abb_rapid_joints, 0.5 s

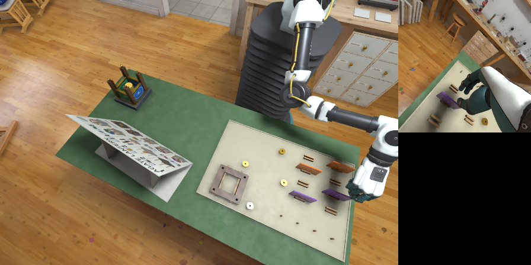R joints 24 40 86 3 -93 62, 468 -579 133, -1 -2 -100, 31 -95 2, 14, tips 15 32 124, 24 61 126, 6 61 125, -10 40 66, -22 39 59. Torso joints 352. Base. Camera 149 -987 823, -31 36 -88, 80 59 -4
MoveAbsJ [24.0,39.9,85.9,3.3,-93.0,61.6], vmax, fine, tool0;
g_MoveTo 14.2;
Set_thumb [14.9,32.2,124.3];
Set_index [23.9,61.3,125.6];
Set_middle [6.1,61.5,125.2];
Set_ring [-9.8,39.9,65.7];
Set_little [-21.7,39.1,59.1];
Set_torso [352.1];
Set_base [0.0,0.0,0.0];

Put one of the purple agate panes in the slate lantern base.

MoveAbsJ [22.8,35.8,78.1,-1.3,-87.9,68.4], vmax, fine, tool0;
g_MoveTo 14.0;
Set_thumb [15.2,32.1,124.8];
Set_index [23.8,61.5,125.6];
Set_middle [6.1,61.2,125.3];
Set_ring [-9.9,40.0,65.6];
Set_little [-21.5,39.1,59.1];
Set_base [0.1,0.1,0.0];
